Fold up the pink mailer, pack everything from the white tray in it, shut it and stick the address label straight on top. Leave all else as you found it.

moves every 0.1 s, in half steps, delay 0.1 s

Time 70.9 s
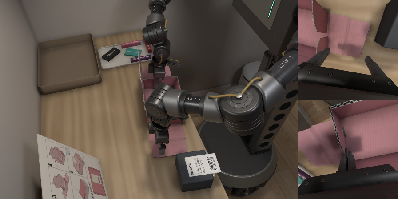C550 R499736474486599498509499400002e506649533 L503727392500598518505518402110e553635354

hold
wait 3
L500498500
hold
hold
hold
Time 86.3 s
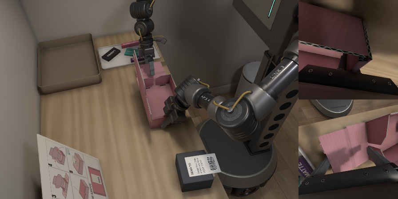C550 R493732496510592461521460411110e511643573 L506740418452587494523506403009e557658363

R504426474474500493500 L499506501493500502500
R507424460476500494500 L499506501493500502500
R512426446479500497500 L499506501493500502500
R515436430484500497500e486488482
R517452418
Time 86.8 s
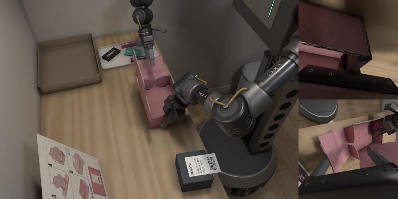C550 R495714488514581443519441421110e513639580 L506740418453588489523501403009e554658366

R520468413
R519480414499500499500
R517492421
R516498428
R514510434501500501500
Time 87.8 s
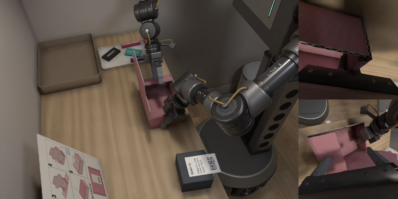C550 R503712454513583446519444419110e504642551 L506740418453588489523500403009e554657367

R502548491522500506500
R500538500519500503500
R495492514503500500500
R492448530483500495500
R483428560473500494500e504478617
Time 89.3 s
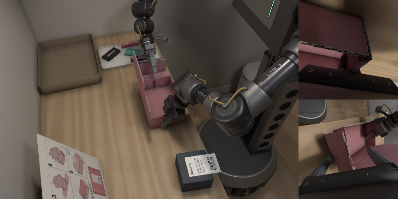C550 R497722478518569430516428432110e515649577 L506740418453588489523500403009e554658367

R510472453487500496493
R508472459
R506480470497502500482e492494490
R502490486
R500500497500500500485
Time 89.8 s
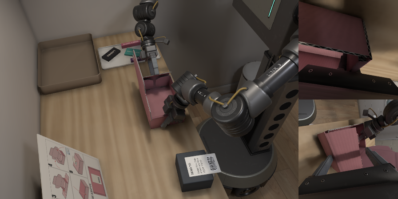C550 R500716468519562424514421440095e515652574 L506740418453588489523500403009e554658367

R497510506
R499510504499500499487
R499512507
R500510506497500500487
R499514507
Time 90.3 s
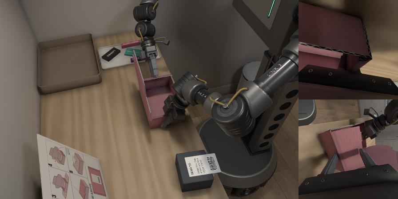C550 R499718470518562423514421440067e515652574 L506740418453588490523501403009e554657366

R499510504
R497508503
R499504501
hold
hold
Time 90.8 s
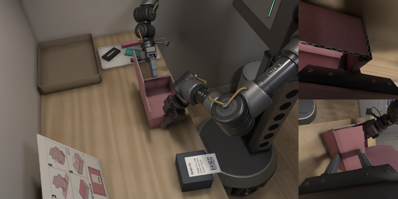C550 R499720471518561423514421440055e516653575 L506740418453588489523500403009e554658367

R498504496514498502500
R495506493527498506500
R492506490536500508500
R492508490537502510500
R491508492537500510500
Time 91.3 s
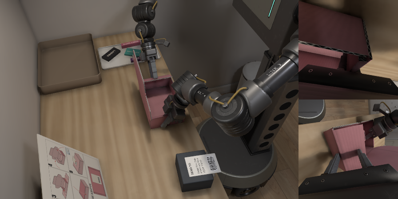C550 R498721470516575436517434427055e512649570 L506740418453588489523500403009e554658367

R493510493536500511500
R491512495536502511500
R494514495536502511500
R491516495535502512500e478472423
R494518495535502515500
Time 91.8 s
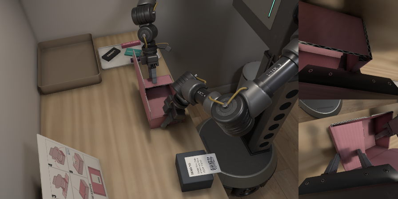C550 R497724469507592462521461410055e505643554 L506740418453588489523500403009e554658367

R494520497536502517500
R499522499535502518500
R499526499534502520500
R499528499531502523492
R500530503520500523500
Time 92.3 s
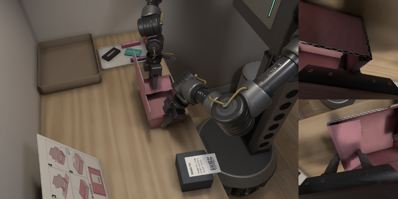C550 R496729468491599490523492403055e503639534 L506740418453588489523500403009e554657367

R499532507505500524482
R499534510494500527500
R499530507492500530490
R499524510492500533500
R499518507490500532482e514542526
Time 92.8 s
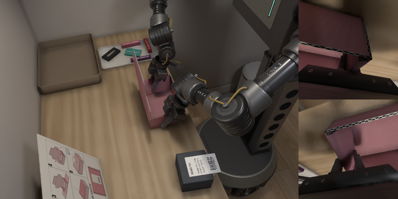C550 R496735470467594492523500403029e504644530 L506740418453587489523500403010e554657367

R499512513494500524500e516544530
R499510516497500516490e514536529
R498510514502500507490e509524519
R498508511504500501490e508518510
R498506509504500498490e506516505
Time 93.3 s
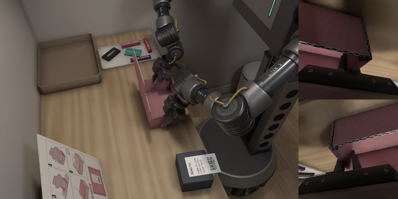C550 R495735472452587486524498403019e507651537 L506740418453587489523500403009e554657367

R498504509e506514503
R499504507e506510497
R497502506
R499502504504500501500
hold
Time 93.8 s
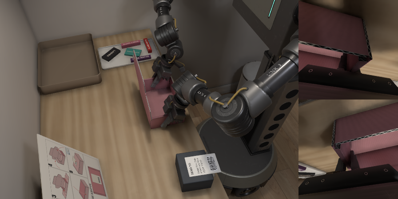C550 R495735473453587487523498403013e508654539 L506740418453587489523500403009e554658367

R499502504503500500490
R497502503503500500500
hold
R499502499500500500497
hold
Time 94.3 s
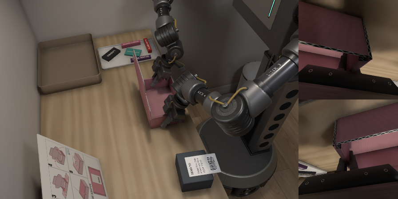C550 R495735473452587489523500403009e508654538 L506740418453587489523500403009e554658367

hold
R499512499
R499522499500498500504e510520509
R499532499e515530513
R499530499500500500497e515530516
R500524500e513524512
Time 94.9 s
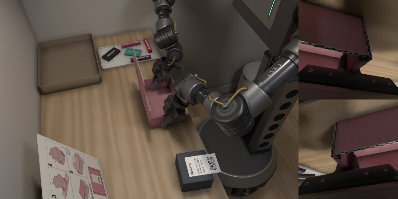C550 R495739473453587488524500403013e510657539 L506740418453587489523500403009e554658367

R501520501e513522512
R503522500e512522511
Re512520511
L497512500
R500520500 L497516500
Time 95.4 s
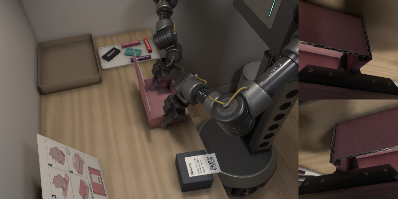C550 R495740473453588489523500403011e512661541 L506740418453587489523500403009e554658367

R500520500500500503503 L499518499
R500520500500500503519 L499518499499500501520
hold
hold
hold
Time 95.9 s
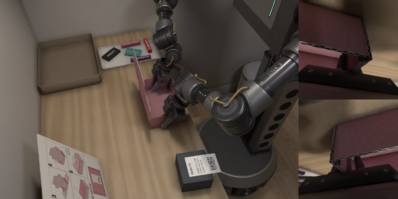C550 R495740473455588489523499403030e512661541 L506740418453588489523500403022e554658367

hold
hold
R499514499500498506503 L499512499497502503503
R499494499501490496500 L501494499500508494500
R497470500505480486500 L506472500503518484500
R494444500508478480500 L503444500505520477500
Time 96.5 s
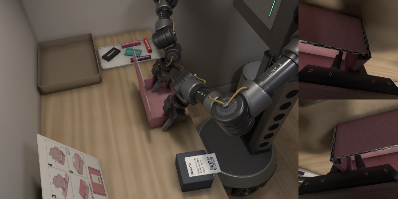C550 R496740473458590488526499403033e512660541 L506740418456589490521500402033e554657367

R500428500510478474500e465430488 L503426503503520470500e466432499
R503422500511480470500e461406475 L503420503503520467500e454410509
R499420507514480470500e459392476 L503422497501520466492e455396505
R503432538513474480500e468392511 L520432478504514474500e478404480
R512446573509466490500e476400554 L542444457508506483484e514428446
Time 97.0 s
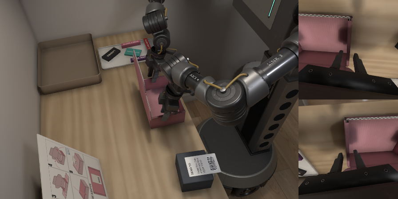C550 R495723473481598490543499410033e503641538 L507723418478598500503500400033e546639366

R519456593507462495500e490420580 L555456445511504488500e540454423
R517460594506460497500e498430582 L556460438512504490492
R505472583506460497500e505448575 L549466431512504490500
R494484573506460497500e509464568 L543474429512502490491
R489492566506462497500e511476562 L536478433511502491500
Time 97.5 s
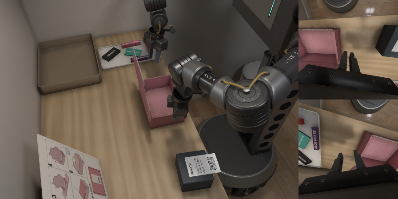C550 R498712494488599491570502428033e501622555 L519711405489599509498509400008e555627348

R489494566506462497500 L533480440508502491500
R488492567506462497500 L525484458507502493500
R488490567506462497500 L516492477504502496500
R488492567506462497500 L507498490
R485494562506462497500
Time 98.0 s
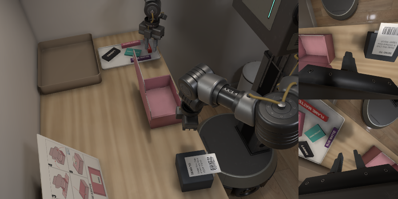C550 R494710510493600493590503456033e504617571 L526707392495599517497516401000e567624337

R467496545504460498500
R449498529504460498497 L500500500
R439500520506462497500
R437500519506462497500e489486476
R437500519504462498500e492482474
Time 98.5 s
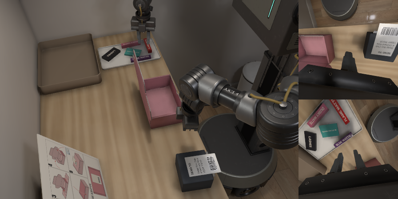C550 R485709521498600495599501489032e506614576 L526707392496599516497516401000e568623336

R439500520504462501500e489488474 Le500500500
R443502518506464500500
R450500517504468498500
R465500512503478500500
R478500507501488501500
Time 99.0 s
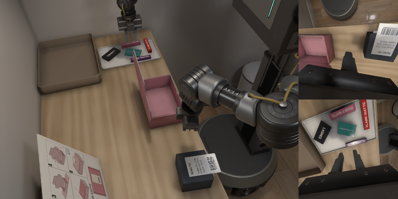C550 R470709526501600499598499521030e503612568 L526707392496599516497516401000e568623337

hold
R499500501500498500500
hold
R500500500
hold
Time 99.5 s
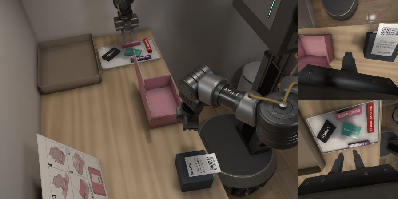C550 R467709526501600500596499527030e503611567 L526707392496599517497516401000e568623337

R500502503500508500503
R502506507500524500500
R502510510500536500505
R502512510500538500500
R502512510500538500503
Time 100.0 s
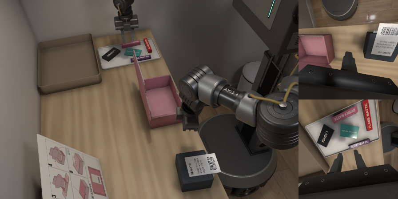C550 R467710528501600499599499510035e503613568 L526707392496599517497516401000e568623337

R502510510500538500500
R502510510501538501503
R503512511501540501500
R503510508500540500500
R502510510500538500500e500510506
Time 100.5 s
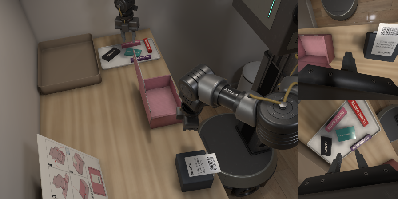C550 R468713530500600500597500476041e504617570 L526707391496599517497516401000e568623337

R502510510500538500505e502504504
R502510510500538500500e503510508
R502510510500538500503e505514510
R503514511500538500500e506518511
R502508510500540500500e503506506
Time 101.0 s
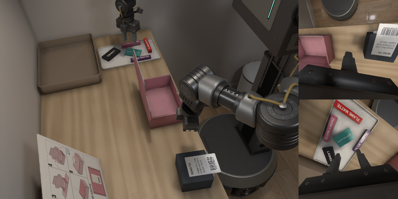C550 R468716533500600500583500445049e505620572 L526707391496599517497516401000e568624336

R503512511500538500500e503508506
R502512510500538500505e503514506
R503512508500538500500
R503512508500538500503
R502510510500538500500
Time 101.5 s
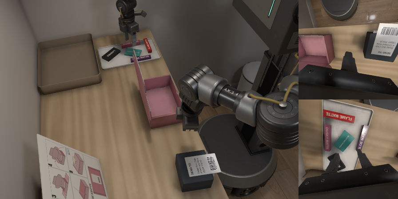C550 R469719535500600500560500420057e506623574 L526707391496599517497516401000e568623337

R502510513500538500503
R502510510501540501500
R502510510501538501500
R503512508500538500500
R502510510500538500505
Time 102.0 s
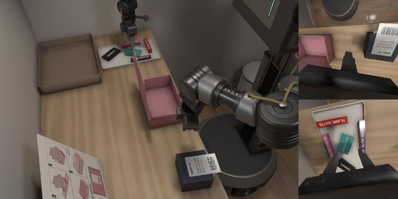C550 R469722538500600500529500404060e508626576 L526707392496599517497516401000e568623337

R502512510500538500500
R502510510500538500503
R502510510500538500500
R502510510500538500500e505508507
R502510510500534500500e505504507
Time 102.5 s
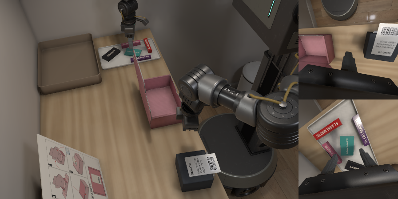C550 R469725540500600500495500400068e509630578 L526707392496599517497516401000e568623337

R502506507500526500500
R502504504500516500500
R501502501500508500503
hold
R500500500
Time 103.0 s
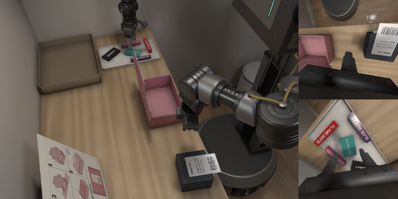C550 R470726541500600500478500403071e510631579 L526707392496599517497516401000e568623337

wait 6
R501498501
hold
R501500501
hold
hold
hold
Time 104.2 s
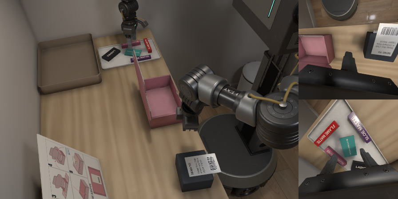C550 R470726542500600500478500402071e510631579 L526707392496599517497516401000e568623337

R503524497500504500500
R504548496
R503560497501504501500
R500554500500502503500
R500544500
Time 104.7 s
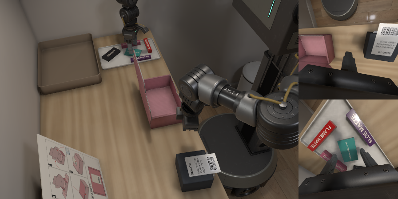C550 R470735541500600500475500403071e510635577 L526707392496599517497516401000e568623337

R501532501
R500516500
hold
hold
R500500500500500500495
hold
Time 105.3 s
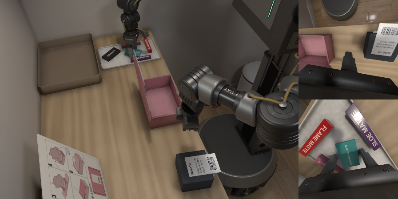C550 R470741541499600500476500403071e510640575 L526707391496599517497516401000e568623337

hold
R500500500500500500495
hold
R500500500500500500495
hold
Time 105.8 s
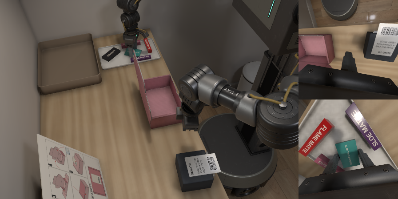C550 R470741541500600500476500403056e510640575 L526707392496599517497516401000e568623337

R500498500500500500495
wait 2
R500500500500500500495
R500500500500500500495
R501500499500500500504
hold
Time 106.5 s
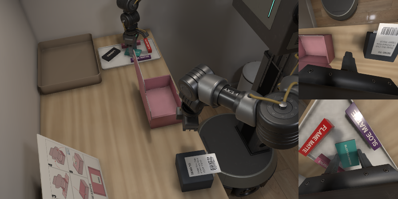C550 R470741541500600500476500403053e510640575 L526707392496599517497516401000e568623337

hold
hold
R501462496500496500500
R505428488500490500500e494454519
R511428473500478500500e491450510
R521456457501468499500
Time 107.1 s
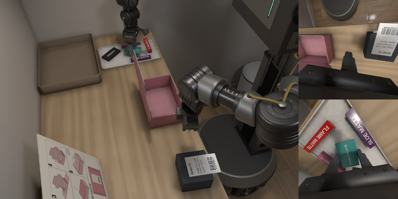C550 R470734540499600500479500402053e510636577 L526707392496599517497516401000e568623337

R520470445501462499500
R521472444500460500500
R520470445499460499500
R521470447499460499500
R521470447500460500500
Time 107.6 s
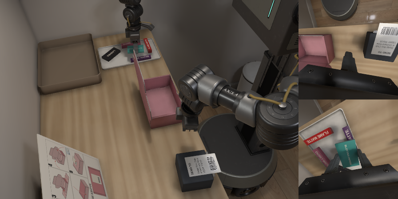C550 R476725527499600500511500401053e507630573 L526707391496599517497516401000e568623337

R524472444500460500500
R534478433501460499500
R544486421501462499500e480480444
R555492412500462500500e478476432
R562496408500462500500e482486430
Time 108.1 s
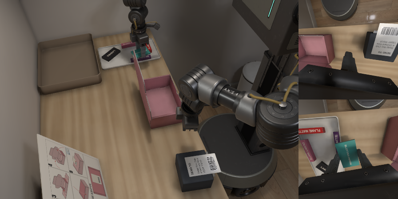C550 R484719511500600500545500410053e503626563 L526707392496599516497516401000e568623337

R560498404500468500500e485498419
R550500400500478500500
R537500393
R526500388499500499500e498494390
R521500387499504499500e503488384
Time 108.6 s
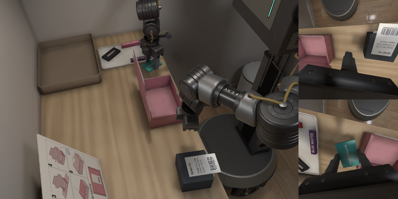C550 R497718486499600500564501423053e500625542 L526707392496599516497516401000e568623337

R519498387500506500500e510490388
R520500389500506500500
R519498387499506501500
R519498387499506501500
R519500390499506501500
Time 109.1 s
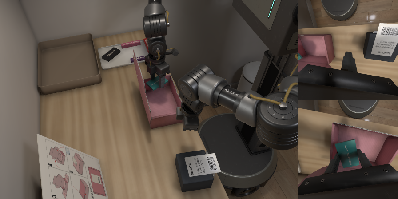C550 R502718458500600500560500420053e503625513 L526707391496599517497516401000e568623336

R518510403500510500500
R517520418500512500500
R512518446499510501500
R505510467499506501500
R502504489
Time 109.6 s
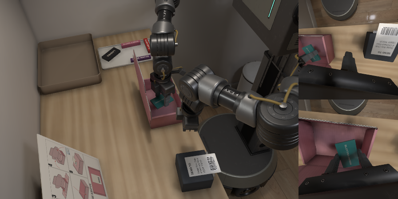C550 R507721435500600500554500416053e513629490 L526707391496599517497516401000e568623337

hold
R499500501
hold
R500500500
R501516501500504500500
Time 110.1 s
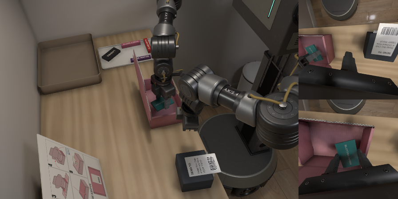C550 R507722433500600500553500415053e515629489 L526707391496599517497516401000e568623337

R501546501500514500500e512526492
R501570501500522500500
R503576500500524500500
R501568501500520500500
R501554501499512501500
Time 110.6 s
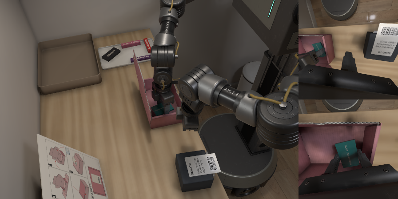C550 R507733433500600500542500409053e518637486 L526707391496599517497516401000e568623337

R501534501499506501514e514534499
R500514500500502500508
hold
hold
R501476501500494500500
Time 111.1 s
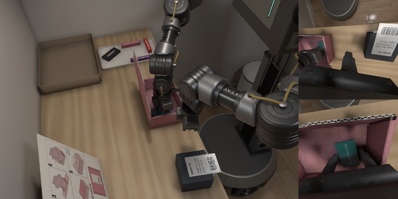C550 R507741433500600500536500407067e522644485 L526707392496599517497516401000e568623337

R501434501500486500500
R497402503499478501500
R497396506500472500500
R496412526500470500500
R491442554499472501500e452452567
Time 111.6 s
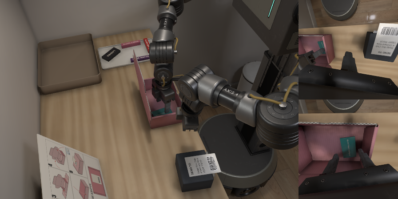C550 R507725434499600500549500413061e515634489 L526707392496599517497516401000e568623337

R484472583497478503500
R479490600496482504500
R480498609493486505503
R481500610495488506500
R483500608495488506500
